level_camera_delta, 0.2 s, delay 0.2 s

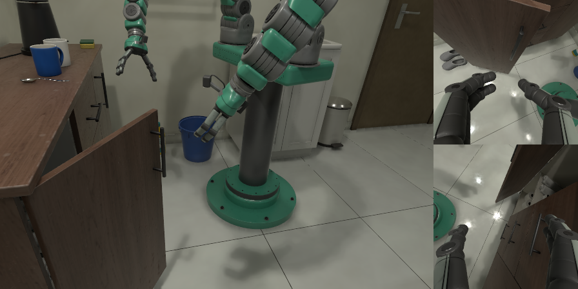R -295 301 1081, 11 82 -57, -73 -32 -61, 126, tips 0 -75 146, 12 74 147, -12 74 147. L -17 320 652, -54 83 14, 16 -6 98, 37, tips 0 30 144, 12 -24 145, -12 -24 145. Camera 1088, 2 48 87, 100 -5 0

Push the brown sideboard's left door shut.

L442525532498519502506t500501501i500495501m500495501
